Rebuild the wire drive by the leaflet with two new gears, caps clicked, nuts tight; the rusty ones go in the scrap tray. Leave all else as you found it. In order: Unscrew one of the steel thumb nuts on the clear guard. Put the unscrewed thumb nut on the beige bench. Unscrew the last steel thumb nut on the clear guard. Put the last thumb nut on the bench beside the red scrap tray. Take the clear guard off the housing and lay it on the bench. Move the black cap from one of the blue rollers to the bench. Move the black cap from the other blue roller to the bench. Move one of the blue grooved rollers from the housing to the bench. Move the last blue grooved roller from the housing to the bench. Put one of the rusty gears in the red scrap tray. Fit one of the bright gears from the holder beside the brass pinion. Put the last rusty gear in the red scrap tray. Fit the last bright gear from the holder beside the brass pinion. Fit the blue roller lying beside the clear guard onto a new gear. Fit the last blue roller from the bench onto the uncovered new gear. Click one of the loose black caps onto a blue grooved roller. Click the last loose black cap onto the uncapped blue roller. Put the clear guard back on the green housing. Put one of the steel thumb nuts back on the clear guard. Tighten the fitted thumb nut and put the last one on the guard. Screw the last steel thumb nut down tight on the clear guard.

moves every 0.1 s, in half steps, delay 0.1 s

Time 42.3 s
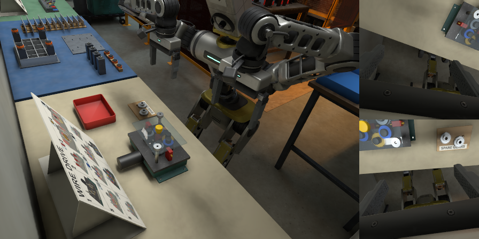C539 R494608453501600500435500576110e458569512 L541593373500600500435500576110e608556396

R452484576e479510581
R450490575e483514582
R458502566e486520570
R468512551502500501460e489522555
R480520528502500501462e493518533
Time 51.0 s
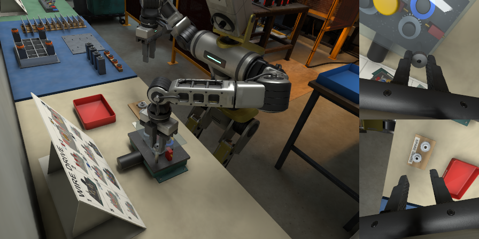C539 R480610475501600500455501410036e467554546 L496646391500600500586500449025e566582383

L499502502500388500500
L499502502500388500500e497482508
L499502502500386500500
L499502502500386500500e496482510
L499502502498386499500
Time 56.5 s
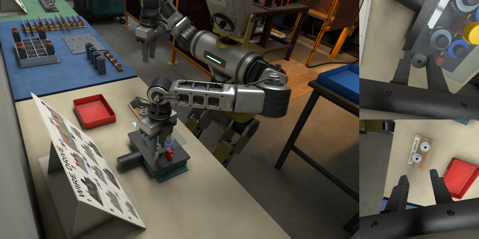C539 R480610474501600500455501411036e467554545 L496646391500600500560500580025e567585382

L499500502500386500500e498484506
L497500501500386500500
L497500501500386500500
L497500501500386500500e498484506
L497500501500388500500
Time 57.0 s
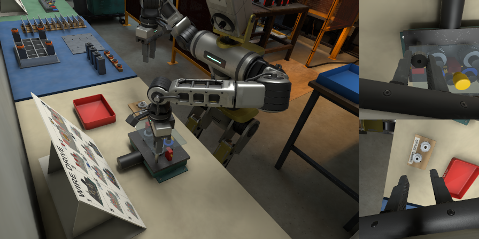C539 R480610474501600500455501411036e467554545 L496646391500600501460500592025e567582383

L498500499498388499500
L498500499498386499500e496482510
L498500499498386499500
L498500499497386501500e498478511
L500500500497386501500
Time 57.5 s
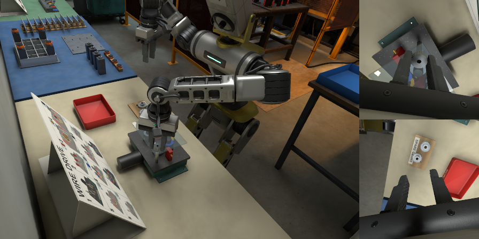C539 R480610475501600500455501411036e467554545 L496646391500600501401500512025e566578385

L500500500500386500500e497478512
L500500500500394500500
L500500500500434500500
L500500500500476500500
hold
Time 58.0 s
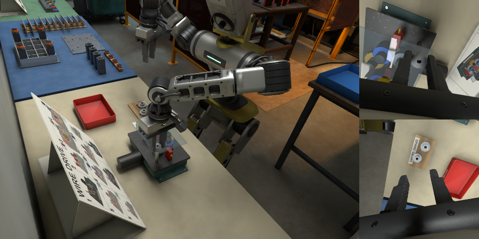C539 R480610474501600500455501411036e467554545 L496646391500600500423500436025e565573388

hold
L500500500500546500510
L500500500500592500507e501516491
L500500500500612500500
L500500500500614500500e504518490
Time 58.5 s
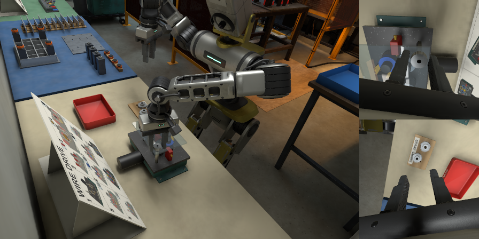C539 R480610474501600500455501411036e467554546 L496646391500600500404500473032e565575387

L500500500500614500500
L500500500500614500500e503516492
L500500500502612501500
L500500500500612500500e503514492
L500502500500614500500
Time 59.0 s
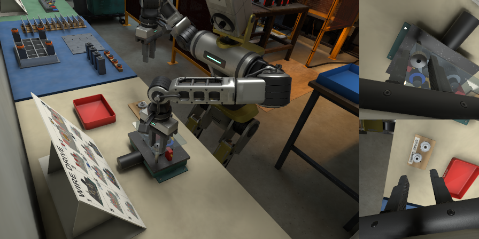C539 R480610474501600500455501411036e467554546 L496646391500600500429500570032e566579384

L500500500500614500500
L501500498500614500500e500512496
L500500500500614500500
L500500500500612500500
L498500499500612500500e499510497
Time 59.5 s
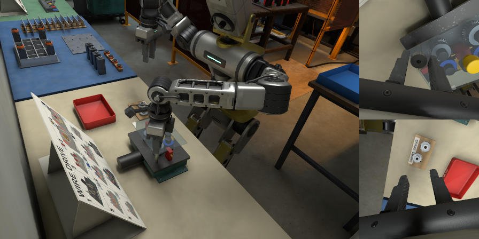C539 R480610475501600500455501411036e467554545 L496646391500600500526500597032e567583382

L498500499500614500500
L499500502500614500500
L500500500500612500500e500514496
L500500500500612500500
L500500500500614500500e501506498
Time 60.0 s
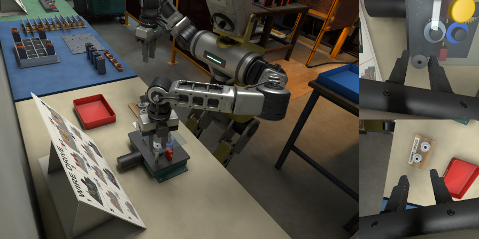C539 R480610474501600500455501411036e467554546 L495646391500600500596500527032e567587381

L500502500500614500500
L500500500500614500500
L500500500500598500488e501506498
L500500500500520500500
L499500502500436500500
